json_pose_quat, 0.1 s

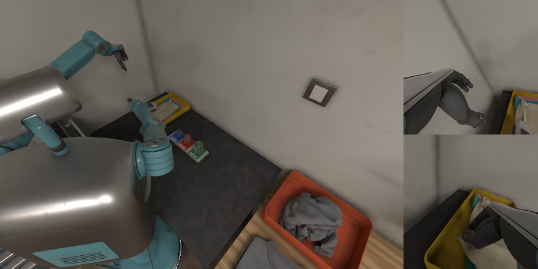R 713 -125 17, 34 22 -91, 55 -83 0, 0, tips 17 39 123, 16 55 124, 7 45 63. L 689 -68 393, 16 -23 -96, -99 -5 -16, 67, tips 15 -6 124, 22 -88 125, 4 -88 125. Base. Camera -279 -326 903, 64 -10 -76, -15 -99 1
{"right": {"position": [0.713, -0.125, 0.017], "rotation": [0.058, -0.936, -0.282, -0.202], "gripper": 0.000, "thumb": [0.017, 0.039, 0.123], "index": [0.016, 0.055, 0.124], "middle": [0.007, 0.045, 0.063]}, "left": {"position": [0.689, -0.068, 0.393], "rotation": [0.027, 0.712, -0.687, 0.141], "gripper": 0.067, "thumb": [0.015, -0.006, 0.124], "index": [0.022, -0.088, 0.125], "middle": [0.004, -0.088, 0.125]}, "base": [0.000, 0.000, 0.000]}

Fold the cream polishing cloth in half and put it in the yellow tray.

{"right": {"position": [0.714, -0.128, 0.014], "rotation": [0.057, -0.937, -0.281, -0.200], "thumb": [0.016, 0.046, 0.121], "index": [0.017, 0.049, 0.122]}, "left": {"position": [0.689, -0.069, 0.393], "index": [0.022, -0.087, 0.125], "middle": [0.004, -0.087, 0.125]}}
